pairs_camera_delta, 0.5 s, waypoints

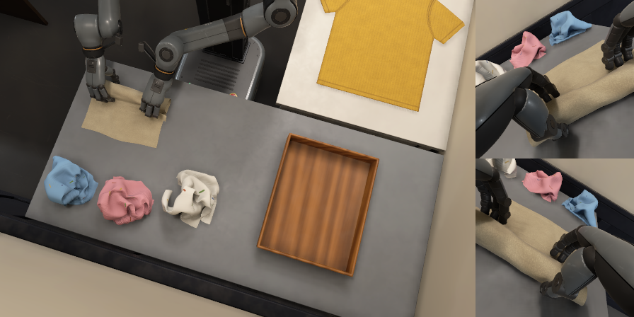R -432 -237 1218, 18 32 93, -26 93 -27, 50, tips 17 13 124, 27 80 125, 6 78 125, -15 78 121. L -296 -192 1207, -22 22 95, 32 -90 28, 49, tips 17 -14 123, 26 -79 125, 6 -79 124, -15 -79 121. Base. Camera 1165, 0 -20 -98

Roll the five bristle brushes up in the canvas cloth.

R: position x=+0 y=+0 z=+0 grip=-13 thumb thumb_x=+0 thumb_y=+9 thumb_z=-1 index index_x=+0 index_y=-7 index_z=-1 middle middle_x=+0 middle_y=-7 middle_z=-1 ring ring_x=+1 ring_y=-9 ring_z=+0 | L: position x=+0 y=+0 z=+0 grip=-19 thumb thumb_x=+1 thumb_y=-14 thumb_z=-1 index index_x=+0 index_y=+9 index_z=-1 middle middle_x=+0 middle_y=+5 middle_z=+0 ring ring_x=+0 ring_y=+8 ring_z=+0 | base forward=+0 left=+0 turn_left=+0.0
